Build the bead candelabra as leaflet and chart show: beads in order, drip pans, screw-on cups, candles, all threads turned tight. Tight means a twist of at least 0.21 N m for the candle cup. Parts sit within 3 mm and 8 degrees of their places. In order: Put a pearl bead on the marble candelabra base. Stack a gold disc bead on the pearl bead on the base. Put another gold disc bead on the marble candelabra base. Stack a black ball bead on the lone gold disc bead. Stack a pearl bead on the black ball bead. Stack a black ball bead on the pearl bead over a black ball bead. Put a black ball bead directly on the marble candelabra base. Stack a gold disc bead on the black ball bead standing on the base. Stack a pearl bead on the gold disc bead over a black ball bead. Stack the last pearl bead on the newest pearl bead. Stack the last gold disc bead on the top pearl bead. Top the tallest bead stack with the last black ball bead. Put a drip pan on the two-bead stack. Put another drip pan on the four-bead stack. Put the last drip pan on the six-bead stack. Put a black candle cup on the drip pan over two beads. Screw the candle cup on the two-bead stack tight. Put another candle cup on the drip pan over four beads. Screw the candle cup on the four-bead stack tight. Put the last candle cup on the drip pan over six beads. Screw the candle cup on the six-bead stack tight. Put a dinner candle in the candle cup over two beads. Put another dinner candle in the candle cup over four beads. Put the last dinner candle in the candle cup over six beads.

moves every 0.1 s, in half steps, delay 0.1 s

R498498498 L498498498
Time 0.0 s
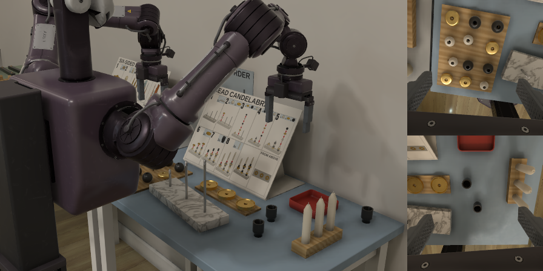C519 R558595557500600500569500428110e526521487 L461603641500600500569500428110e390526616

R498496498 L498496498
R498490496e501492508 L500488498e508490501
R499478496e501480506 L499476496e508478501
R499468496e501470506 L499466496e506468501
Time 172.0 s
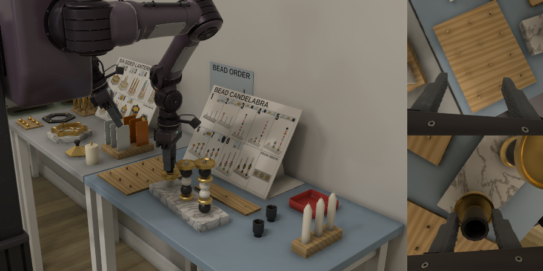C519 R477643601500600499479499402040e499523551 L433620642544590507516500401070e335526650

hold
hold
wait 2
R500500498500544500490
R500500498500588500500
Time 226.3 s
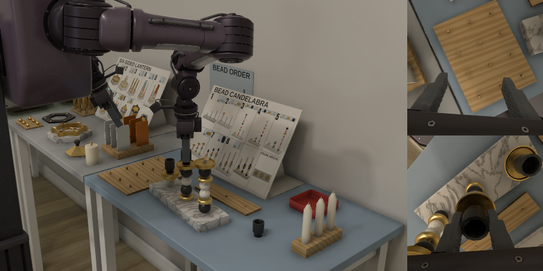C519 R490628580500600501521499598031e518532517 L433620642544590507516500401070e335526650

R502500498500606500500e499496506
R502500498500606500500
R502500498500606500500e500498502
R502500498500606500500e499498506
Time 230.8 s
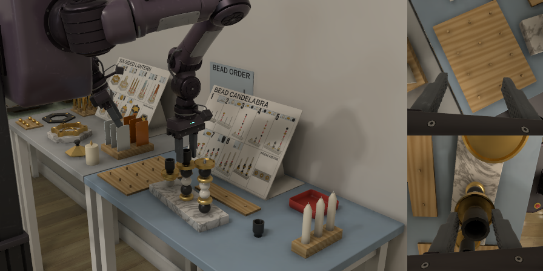C519 R490628580500600500448500415042e514511527 L433620642544590507516500401070e335526650

R499498496500394500500
R500498498500402500482
R500498498500436500500
R500498498500474500500
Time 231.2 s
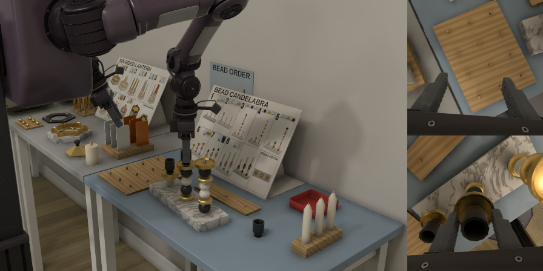C519 R490628580500600500520500402042e512507530 L433620642544590507516500401070e335526650

R499500496500494500500
hold
hold
hold
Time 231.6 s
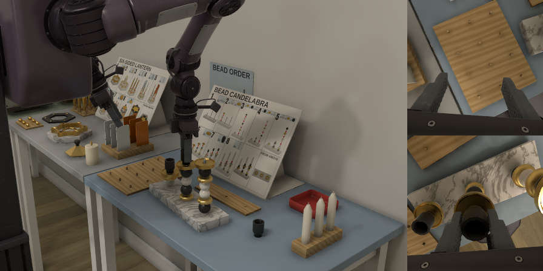C519 R490628580500600499526499403031e512507531 L433620642544590507516500401070e335526650

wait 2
R499500496500544500490
R499500496500590500500
R499500496500606500500
R499500496500606500500
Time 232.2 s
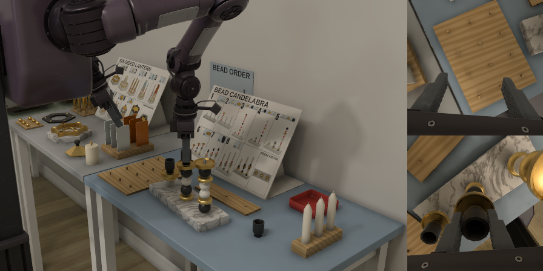C519 R490628580500600499482499402031e514511527 L433620642544590507516500401070e335526650

R500500498500606500500
R500500498500606500500
R500500498500606500500
R500500498500606500500
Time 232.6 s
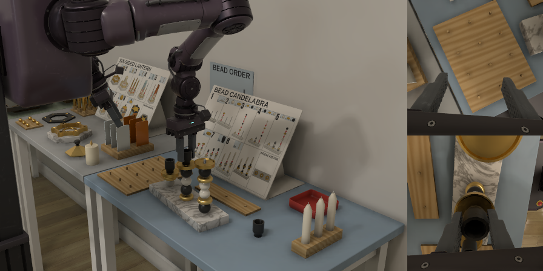C519 R490628580500600500416500446031e516518523 L433620642544590507516500401070e335526650

R500500498500606500500
R500500498500606500500
R500500498500606500500e503520492
R500500498500606500500
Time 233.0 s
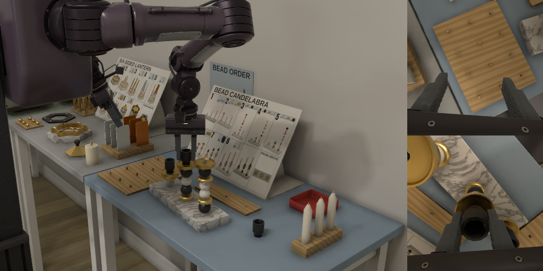C519 R490628580500600500403500525031e517524520 L433620642544590507516500401070e335526650

R502500498500606500500
R502500498500606500500
R502500498500606500500
R502500498502606500500
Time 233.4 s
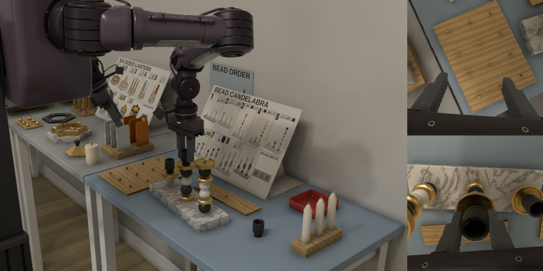C519 R490628580500600500452500588031e518530518 L433620642544590507516500401070e335526650

R502500498502606500500e499516494
R502500498500606500500
R502500498500606500500e500502500
R502500498502606500500
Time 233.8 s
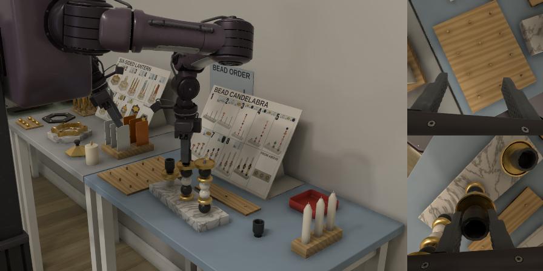C519 R490628580500600500531500595031e518533517 L433620642544590507516500401070e335526650

R502500498500606500500e500496502
R501500496500606500500e499494506
R501500496500606500500e499500504
R501500496500606500500e499496506
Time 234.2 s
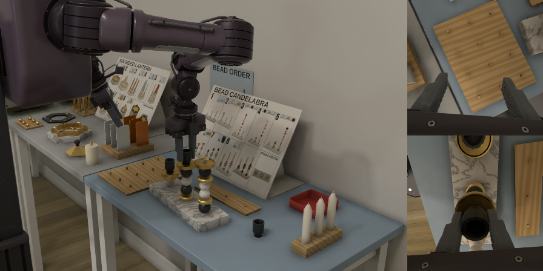C519 R490628580500600500595500532031e518533517 L433620642544590507516500401070e335526650

R501500496500606500500
R501500496500606500500e499496506
R501500496500604500500
R501500496500598500511e498510500
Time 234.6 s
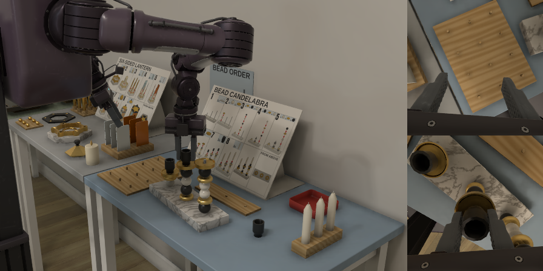C519 R490628580500600500593500462031e518533517 L433620642544590507516500401070e335526650

R501500496500564500500
R501500496500526500500
R499500496500508500500
hold
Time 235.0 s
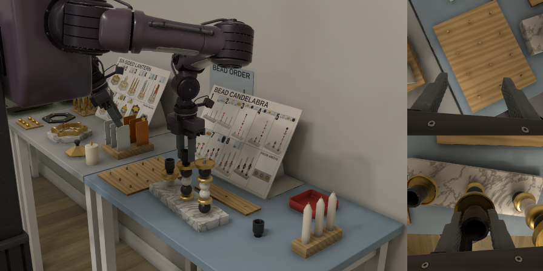C519 R491628580500600500570500429042e517534516 L433620642544590507516500401070e335526650

hold
R500498498
hold
hold
R499498496500456500500
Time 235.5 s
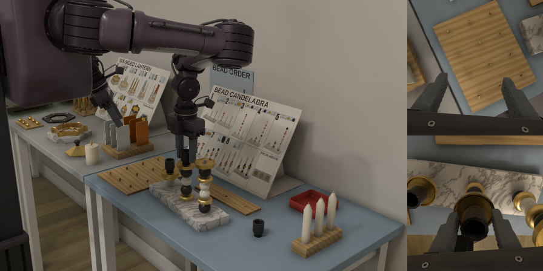C519 R491628580500600500574500432042e517534516 L433620642544590507516500401070e335526650

R499498496500414500500e500480512
R498500498500400500500
R500500498500398500500
R499498496500398500500
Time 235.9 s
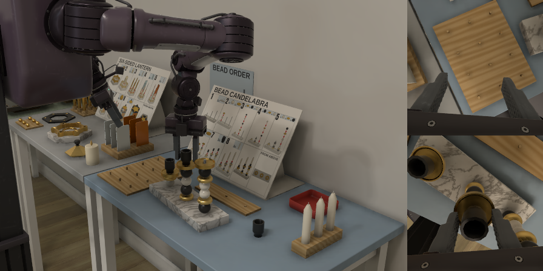C519 R491628580500600500600500493042e518530518 L433620642544590507516500401070e335526650

R499498496500400500500e498474514
R500498498502400500500
R500498498502400500500
R498500496500400500500
